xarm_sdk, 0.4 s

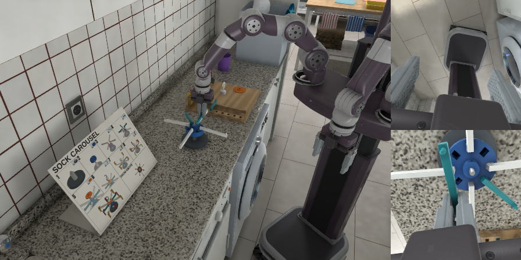R 432 -459 158, 0 1 -100, 57 -82 -1, 8. L 383 156 280, 0 0 -100, 0 -100 0, 94. Base. Camera 1200 506 971, -48 -64 -59, -80 60 0
right.set_servo_cartesian([432.1, -458.7, 157.6, -179.7, -0.2, 34.7])
right.set_gripper_position(70)
left.set_servo_cartesian([383.4, 155.7, 280.0, -179.9, 0.0, 0.0])
left.set_gripper_position(850)
base.move(0.0, 0.0, 0.0)

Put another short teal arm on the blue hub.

right.set_servo_cartesian([473.0, -432.5, 142.4, -180.2, -0.6, 70.1])
right.set_gripper_position(0)
left.set_servo_cartesian([383.4, 155.7, 280.0, -180.0, 0.1, 0.0])
base.move(0.1, 0.1, 0.0)
